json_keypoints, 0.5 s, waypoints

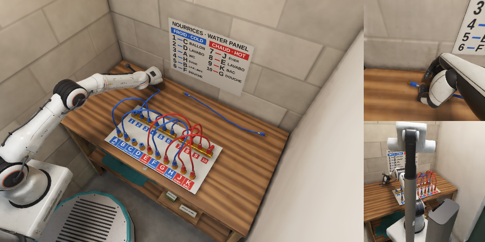R 921 -220 40, 35 41 -84, 83 -55 8, 10, tips 24 44 155, 25 89 157, 9 62 105, -14 57 94, -30 56 84. Base. Camera -137 -713 1124, 58 14 -80, 24 -97 0
{"arm": {"points": [879.0, -268.9, 141.0, 908.9, -211.8, 38.7, 933.7, -228.1, 41.2], "thumb": [24.2, 44.5, 154.7], "index": [25.1, 89.1, 156.7], "middle": [8.5, 61.8, 104.9], "ring": [-13.8, 57.3, 93.7], "little": [-30.0, 55.7, 84.4]}, "base": [0.0, 0.0, 0.000]}

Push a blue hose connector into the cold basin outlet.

{"arm": {"points": [897.8, -239.8, 105.3, 929.7, -183.5, 3.2, 953.7, -199.8, 5.9], "thumb": [23.6, 43.9, 154.7], "index": [24.6, 89.2, 156.9], "middle": [8.3, 61.4, 105.6], "ring": [-13.9, 57.2, 92.9], "little": [-30.1, 55.8, 84.3]}}
